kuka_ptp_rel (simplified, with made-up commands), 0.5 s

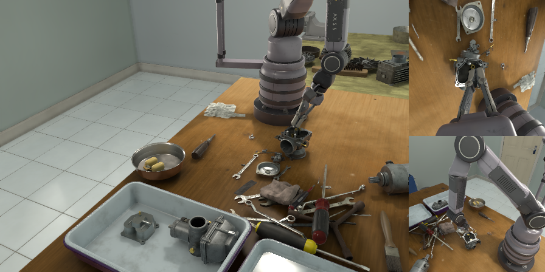R joints -26 42 130 -49 28 76, 296 64 128, -2 -40 -92, -4 -92 40, 0. Camera 1263 57 628, -83 -24 -50, -25 97 -5

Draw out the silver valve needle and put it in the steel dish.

PTP_REL {A1 22.66, A2 -0.76, A3 -3.34, A4 7.41, A5 -4.66, A6 -20.45}
GRIP(0.0)
